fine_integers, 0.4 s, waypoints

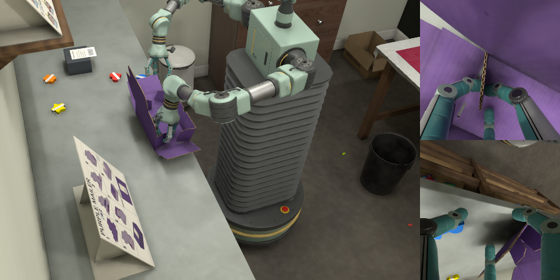R 461 -283 912, 19 39 -90, 6 91 40, 76, tips 0 -46 147, 40 23 147, -40 23 147. L 551 87 893, 27 15 -95, 85 -50 16, 33, tips 0 -4 141, 12 -11 144, -46 -28 146. Base. Camera 933 1374 2269, -29 -63 -72, -93 36 6
46125,-28315,91220,1385,29049,6022,7605,0,-4610,14679,3965,2301,14674,-3985,2324,14670,55062,8742,89282,26711,15695,4833,3347,0,-367,14080,1181,-1141,14416,-4613,-2830,14551,0,0,0

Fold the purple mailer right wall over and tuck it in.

46426,-26817,91065,1252,29130,5877,7628,0,-4568,14707,3988,2331,14718,-4014,2276,14713,54900,8851,88255,26796,15694,4844,3513,0,-1569,13057,-437,332,13389,-4762,-2765,14635,10,3,1
